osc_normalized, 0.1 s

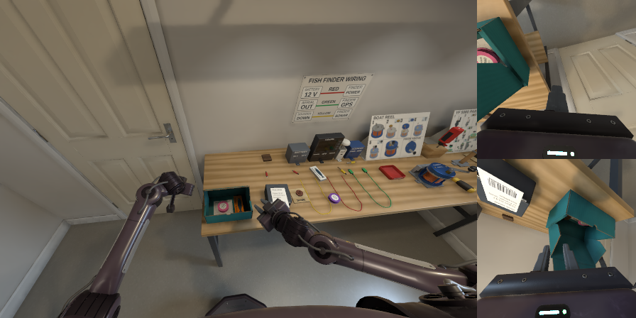R 464 -140 182, 78 30 -55, -50 83 -26, 26. L 599 192 147, 47 3 -88, 26 95 17, 0. Base. Camera 136 -11 784, 71 -8 -70, -12 -99 0

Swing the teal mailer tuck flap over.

[-0.002, 0.015, 0.058, -0.023, -0.023, 0.110, 0.53, 0.089, -0.049, 0.006, 0.011, 0.106, -0.041, 1.00, 0.000, 0.000, 0.000]
